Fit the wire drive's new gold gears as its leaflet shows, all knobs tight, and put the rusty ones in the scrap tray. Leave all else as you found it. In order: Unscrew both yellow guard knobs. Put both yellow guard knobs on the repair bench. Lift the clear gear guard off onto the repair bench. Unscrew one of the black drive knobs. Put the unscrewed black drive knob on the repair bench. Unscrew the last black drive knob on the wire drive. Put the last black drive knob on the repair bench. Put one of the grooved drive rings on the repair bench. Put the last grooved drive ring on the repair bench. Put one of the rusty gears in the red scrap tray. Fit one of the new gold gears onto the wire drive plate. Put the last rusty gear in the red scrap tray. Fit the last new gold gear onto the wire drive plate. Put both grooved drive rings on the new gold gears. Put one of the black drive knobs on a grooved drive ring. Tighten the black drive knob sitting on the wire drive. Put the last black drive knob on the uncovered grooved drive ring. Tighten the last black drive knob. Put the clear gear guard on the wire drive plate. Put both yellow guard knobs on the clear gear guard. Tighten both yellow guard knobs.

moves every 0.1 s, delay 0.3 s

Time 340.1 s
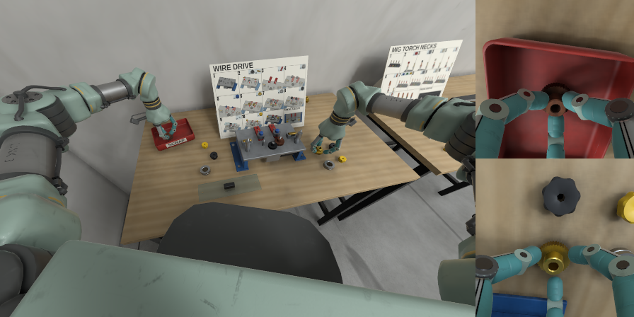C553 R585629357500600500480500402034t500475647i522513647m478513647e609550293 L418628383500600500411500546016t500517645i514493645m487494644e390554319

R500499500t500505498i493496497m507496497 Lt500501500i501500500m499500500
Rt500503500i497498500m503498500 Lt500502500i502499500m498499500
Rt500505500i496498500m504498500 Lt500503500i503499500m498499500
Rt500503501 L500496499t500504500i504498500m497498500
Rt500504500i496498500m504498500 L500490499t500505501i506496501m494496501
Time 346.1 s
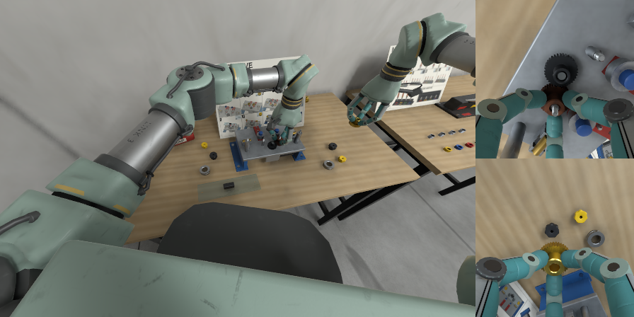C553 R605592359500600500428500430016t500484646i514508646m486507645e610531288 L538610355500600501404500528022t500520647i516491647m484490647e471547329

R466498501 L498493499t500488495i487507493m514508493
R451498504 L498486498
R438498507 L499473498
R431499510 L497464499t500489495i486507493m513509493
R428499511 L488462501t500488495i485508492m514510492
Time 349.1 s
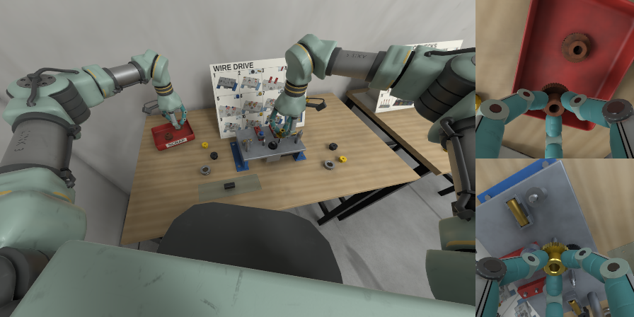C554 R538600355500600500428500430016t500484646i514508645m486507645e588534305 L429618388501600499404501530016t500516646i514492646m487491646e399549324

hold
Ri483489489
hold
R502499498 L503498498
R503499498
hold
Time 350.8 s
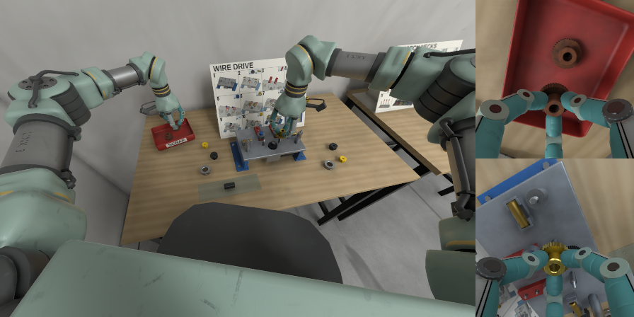C553 R538601355500600500428500430016t500484646i514507645m486507645e588535305 L429619388500600500404500530016t500516646i514491646m487491646e399550324

R501516499500500500500 L501516498t502485492
R501515499 L501514499t502485492
R500512499 L500510498t502485492
R500508499 L500507498t502485492
Lt502485492
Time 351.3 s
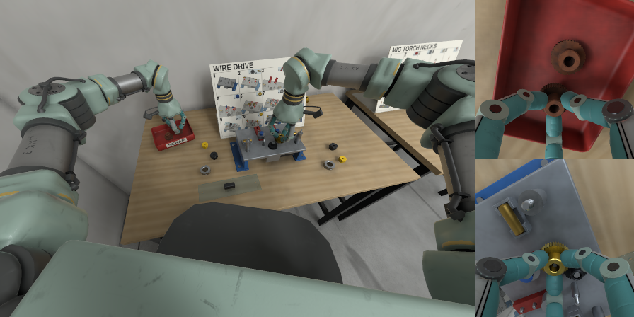C553 R538608355500600500428500430016t500484646i514507645m486507645e588539306 L429626388500600500404500530016t500516646i514491646m487491646e400554325

Lt502485492
Lt502485492
Lt502485492
Lt502485492
Rt500512494i485492491m513491492 Lt501487494i485507492m516510490
Rt500505498i493496497m506496497 Lt501494497i493503497m507505496
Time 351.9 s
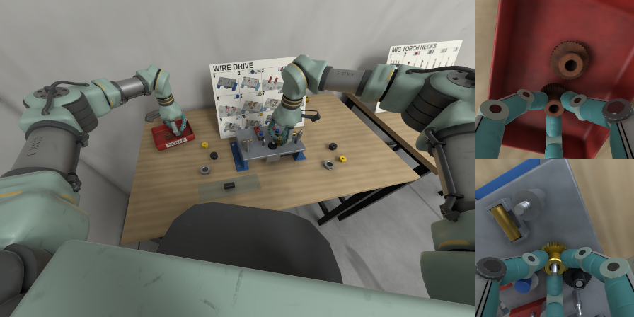C553 R538610355500600500428500430016t500484646i514507645m486508645e588541306 L429628388500600500404500530016t500516646i514491646m487491646e400555325

Rt500499500i501500500m499500500 Lt500501500i501500500m499500500
Rt500498500i502501500m498501500 Lt500502500i501499500m498499500
Rt500497500i502501500m497501500 Lt500503500i502498500m498499500
R501496498t500496500i503502500m497502500 L501497499t500504500i503498500m497498500
R501491498t500495500i504503500m496503500 L501492499t500506500i505497500m494497500
R501482498i504504500m496503500 L501484499i506497500m493497500
R501474498m497502501 L501476499i504498500m495498500
R504470490500504500500m498501501 L506471498m498500501
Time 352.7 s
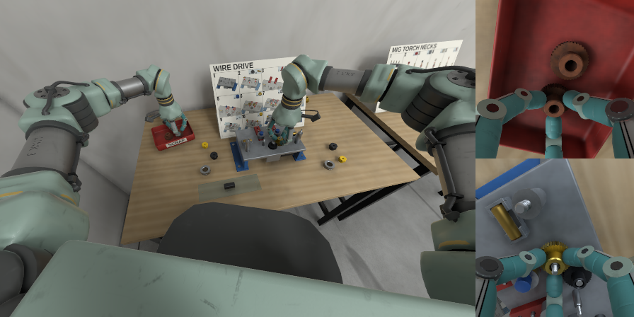C553 R538610355500600500428500430024t500479646i518509646m483509646e588540306 L429628388500600500404500530023t500520646i517490646m484490646e400555325

R508470479500510500500t500499501i501500501 L515469496i500500501
R519474465500517500500 L529468495
R532478455500523500500m499500500 L543468493
R545484450500526500500 L551469493
R553488450500528500500e554496460 L553472493
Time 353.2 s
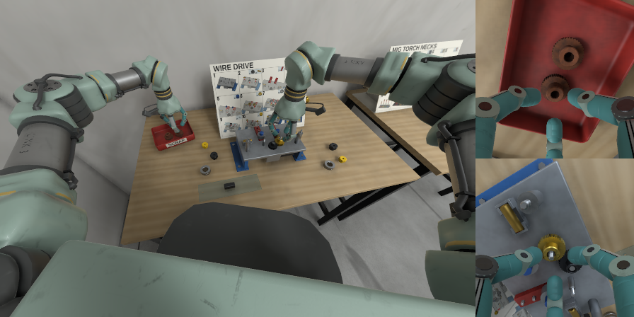C553 R539601352500600500425500434032t500476646i521512646m479512646e592534303 L431619388500600500404500530033t500524646i521487646m479488647e400549325

R557491452499529500500e554498455 L544478494
R559493455499529500500e551499452 L533484495
R561495458499529500500 L519490496
R563496460499528500500
R564497462500528500500 L503497498
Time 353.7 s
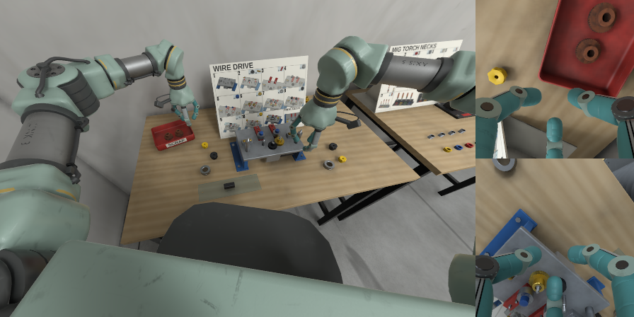C553 R556595333500600501406500465033t500475647i521512647m479512647e612532286 L448609386499600500404499530033t500524646i521487647m479488647e408544328

R565498463500528500500
R566499465500529500500
R566500466499529500500 L500499499
R567500468499529500500
R567500469499529499500
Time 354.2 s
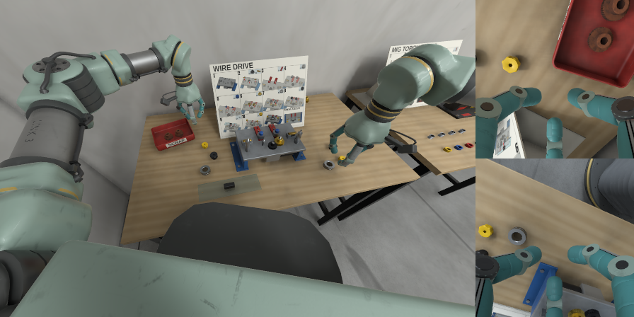C553 R583594316500600501400500507033t500475647i521512647m479512647e629535262 L452607385500600500404500530033t500524646i521487647m479488647e409543329

R568501470500529499500
R567502469500528499500
R567502470500528499500
R568501470500528499500
R568502471500529499500
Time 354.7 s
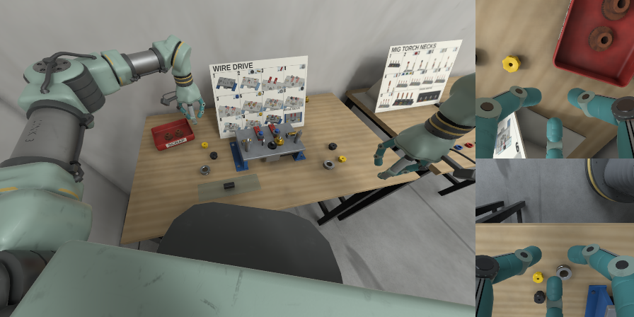C553 R609595304499600500410499545033t500475647i521512647m479512647e637541239 L452607385500600500404500530033t500524646i521487647m479488647e409543329

R568502471500529500500
R566502472500528500500
R562502473499526500500
R551502478499522499500
R538501483499516499500
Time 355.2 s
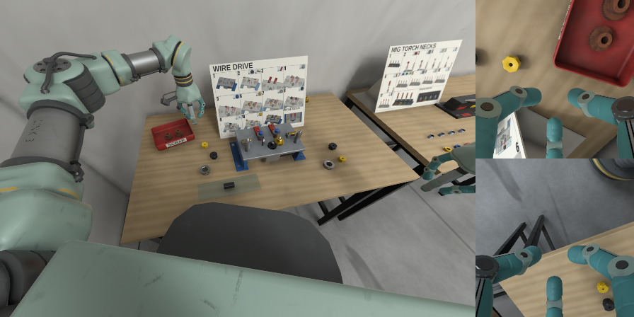C553 R633596293499600501431499572033t500475647i521512647m479512647e638547221 L452607385500600500404499530033t500524646i521487647m479488647e409543329

R522500490500510499500
hold
hold
hold
hold
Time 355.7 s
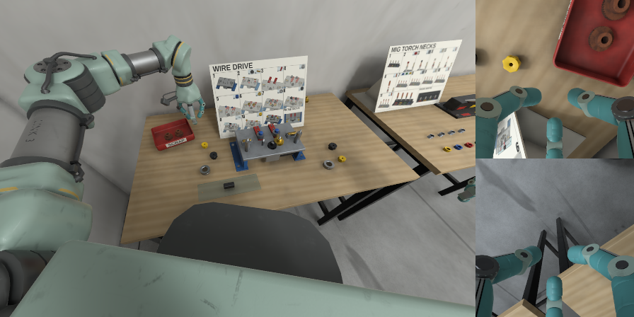C553 R650597285499600500452500588033t500475647i521512647m479512647e638549217 L452607386499600500404499530033t500524646i521487647m479488647e409543329

hold
hold
R498498499 L498499499
L497499499
hold
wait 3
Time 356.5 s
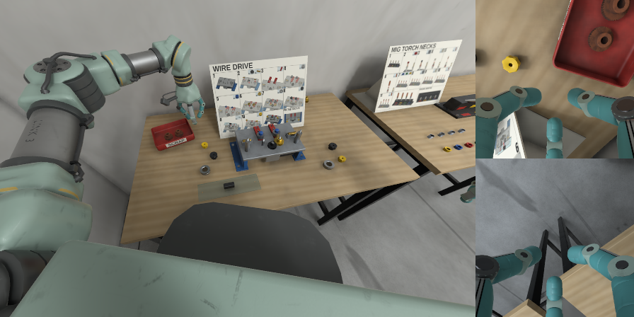C553 R650597285500600500452500588033t500475647i521512647m479512647e638549216 L452607386499600500404499530033t500524646i521487647m479488647e409543329

B500499501
B499496506
B497490514
B496483524
B494476533
B493469541
B492463549
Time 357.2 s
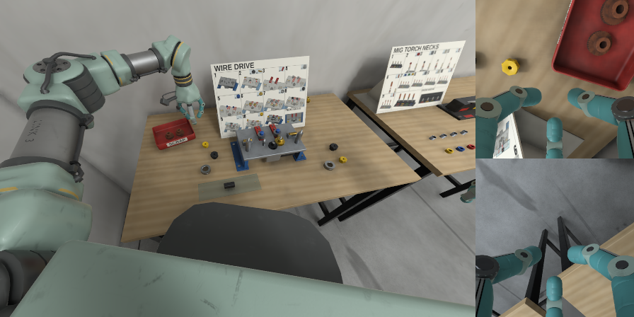C553 R651597285500600500452500588033t500475647i521512647m479512647e640549217 L452608385500600500404500530033t500524646i521487647m479488647e409543327

R500499499 B492458557
B491453564
B490449570
B489444576
B489441581
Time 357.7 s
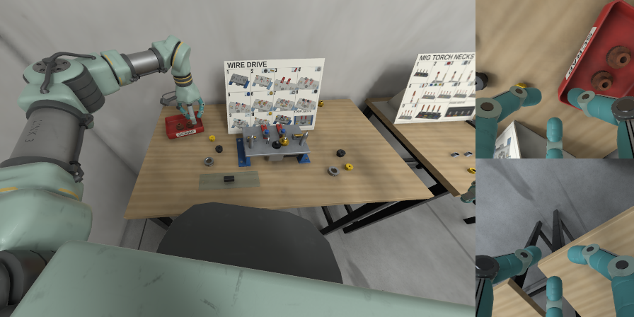C553 R651597285500600500452500588033t500475647i521512647m479512647e638549217 L452607386500600500404500530033t500524646i521487647m479488647e409543329

B488438584
B488436587
B488434589
B489433591
B488433591
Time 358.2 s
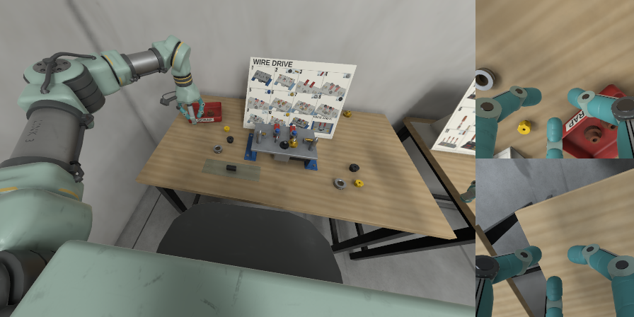C553 R650597285500600500452500588033t500475647i521512647m479512647e641549220 L452607386500600500404500530033t500524646i521487647m479488647e409543326

B488433590
B488435588
B489437586
B489440582
B489443577
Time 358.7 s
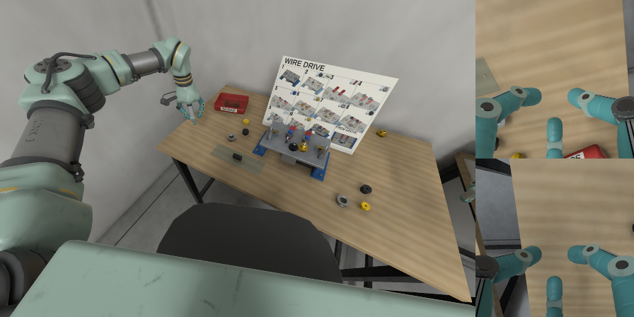C553 R650597286500600500452500588033t500475647i521512647m479512647e641549220 L452607386500600500404500530033t500524646i521487647m479488647e409543326

B490447572
B491451566
B491456560
B492462552
B493468544
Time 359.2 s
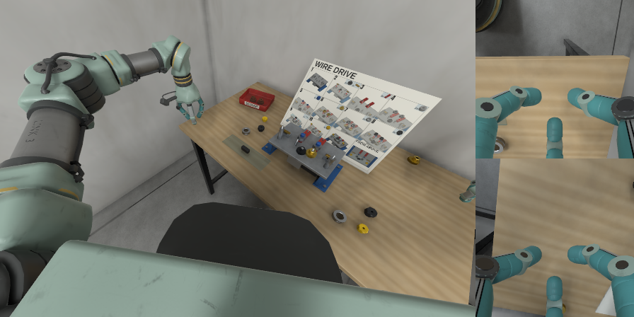C553 R650597286499600500452500588033t500475647i521512647m479512647e640549220 L451607386500600500404499530033t500524646i521487647m479488647e408543327

B494474535
B495480527
B497487518
B499494509
hold
